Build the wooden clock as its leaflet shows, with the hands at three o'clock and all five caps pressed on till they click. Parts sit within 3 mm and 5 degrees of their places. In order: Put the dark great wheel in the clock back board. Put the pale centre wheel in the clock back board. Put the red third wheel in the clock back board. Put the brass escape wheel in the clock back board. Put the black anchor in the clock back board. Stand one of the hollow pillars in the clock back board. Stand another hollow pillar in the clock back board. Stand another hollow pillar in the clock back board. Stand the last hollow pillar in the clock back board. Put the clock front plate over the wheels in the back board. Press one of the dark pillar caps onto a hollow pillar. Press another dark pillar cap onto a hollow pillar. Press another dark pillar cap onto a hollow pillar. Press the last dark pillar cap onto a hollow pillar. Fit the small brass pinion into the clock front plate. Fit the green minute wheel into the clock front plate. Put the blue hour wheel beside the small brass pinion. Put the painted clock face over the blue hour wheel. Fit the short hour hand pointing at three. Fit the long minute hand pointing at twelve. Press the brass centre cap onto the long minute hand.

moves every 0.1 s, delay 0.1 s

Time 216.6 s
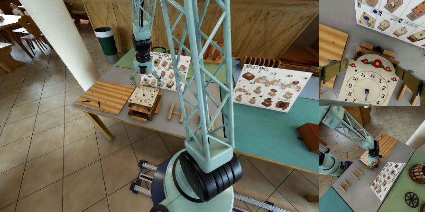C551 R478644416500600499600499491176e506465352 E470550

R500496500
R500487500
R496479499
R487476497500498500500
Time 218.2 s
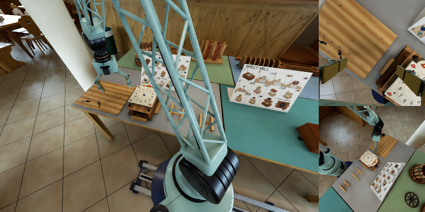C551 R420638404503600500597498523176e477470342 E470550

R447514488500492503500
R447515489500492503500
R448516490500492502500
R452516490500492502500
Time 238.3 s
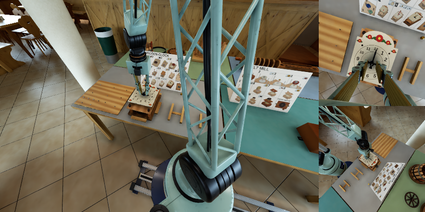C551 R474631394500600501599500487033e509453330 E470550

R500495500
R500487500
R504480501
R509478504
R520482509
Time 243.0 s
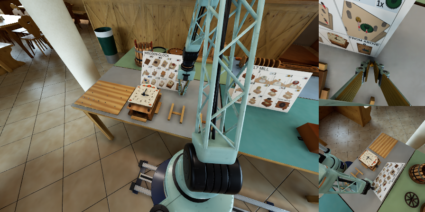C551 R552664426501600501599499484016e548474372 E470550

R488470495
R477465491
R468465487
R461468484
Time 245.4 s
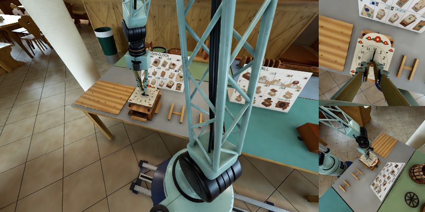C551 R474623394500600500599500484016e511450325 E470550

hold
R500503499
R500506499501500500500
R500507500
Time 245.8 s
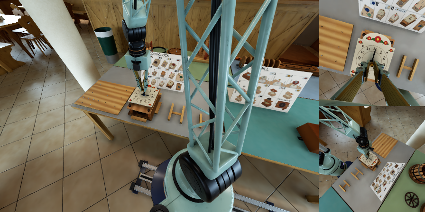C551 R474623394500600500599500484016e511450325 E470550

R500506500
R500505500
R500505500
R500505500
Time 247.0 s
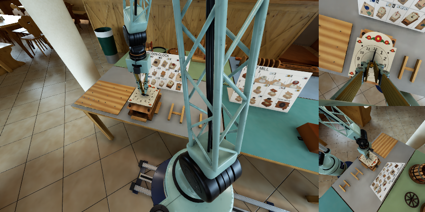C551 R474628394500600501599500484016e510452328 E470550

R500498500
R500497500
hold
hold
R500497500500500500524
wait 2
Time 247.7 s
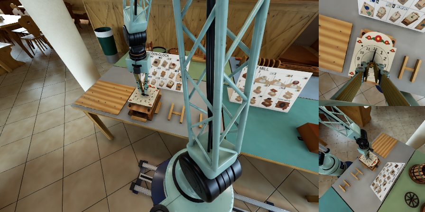C551 R474628394500600501599500484021e510452328 E470550

R500500500
hold
hold
R500495500
R500486500
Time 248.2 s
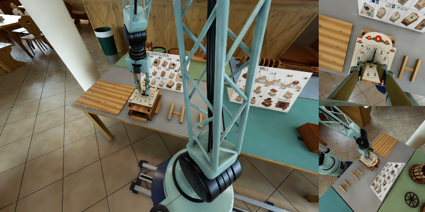C551 R474627394500600501599500484040e510451327 E470550

R500475501
R501466505
R502461511
R503459518
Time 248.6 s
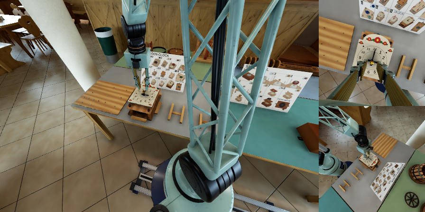C551 R474618395500600502599500484040e514448321 E470550

R503462522
R503468521
R503476516
R502484511
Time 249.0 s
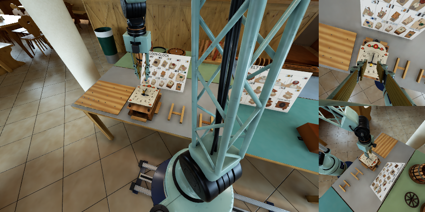C551 R476602402500600501599501484040e518446317 E470550

R500492507
R500497503
R500500501
hold
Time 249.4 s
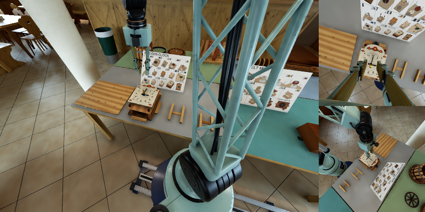C551 R476597406500600501599500484040e519446317 E470550

hold
hold
hold
hold
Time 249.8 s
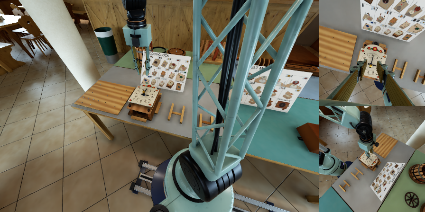C551 R476597406500600501599500484040e519446317 E470550

hold
hold
hold
hold
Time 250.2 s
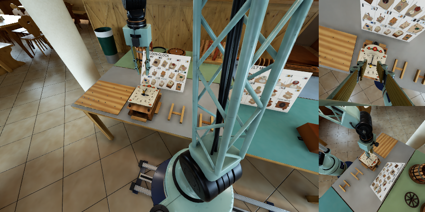C551 R476597406500600501599500484040e519446317 E470550

done
